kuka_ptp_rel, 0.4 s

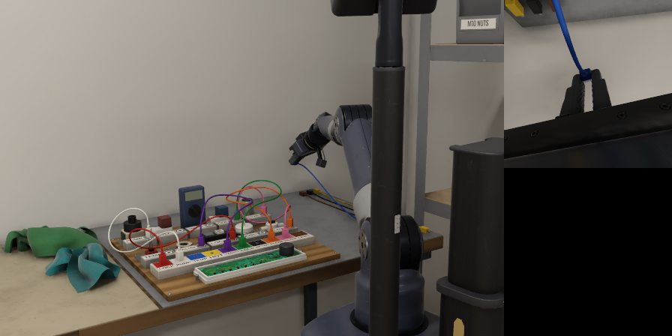R joints 31 60 34 32 41 128, 779 -345 133, 79 -7 -61, -2 99 -14, 13. Torso joints 424. Base. Camera -724 911 547, 79 -57 -22, -59 -81 -3

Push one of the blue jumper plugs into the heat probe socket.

PTP_REL {A1 -4.49, A2 -11.98, A3 10.82, A4 -7.62, A5 3.72, A6 -7.30}
GRIP(0.0)
